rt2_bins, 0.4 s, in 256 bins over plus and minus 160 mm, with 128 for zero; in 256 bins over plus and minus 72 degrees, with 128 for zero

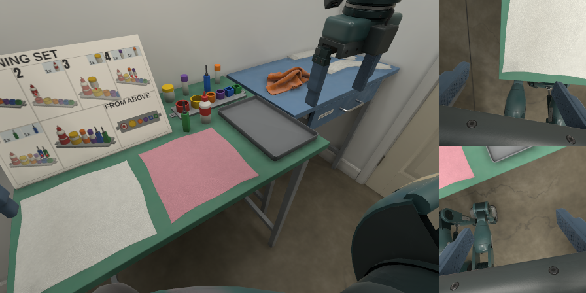R 339 -384 250, -1 -2 -100, 2 -100 2, 110. L 386 229 164, 0 0 -100, 0 -100 0, 110. Base. Head -25 42. Camera 105 -36 435, 67 -31 -67, -42 -91 0

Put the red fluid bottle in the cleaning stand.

0 128 128 128 128 128 128 0 128 128 128 128 128 128 0 154 76 144 128 128
